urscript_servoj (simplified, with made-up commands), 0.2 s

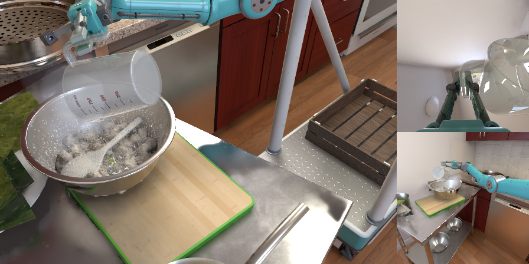R joints 22 70 30 96 -74 28, 1209 -119 1214, 58 80 14, -19 31 -93, 8. Camera 1488 477 1580, -51 -54 -68, -74 68 2
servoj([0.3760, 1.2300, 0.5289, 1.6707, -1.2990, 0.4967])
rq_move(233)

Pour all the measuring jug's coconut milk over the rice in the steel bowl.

servoj([0.3683, 1.1905, 0.6314, 1.6315, -1.3024, 0.5104])
rq_move(255)
